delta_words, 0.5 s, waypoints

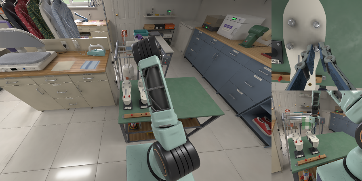R 102 606 628, 0 100 0, 91 0 42, 13. Base. Camera 781, 0 74 67, 100 0 0

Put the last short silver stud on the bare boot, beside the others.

R right 0 cw 23 close 13 B500500500
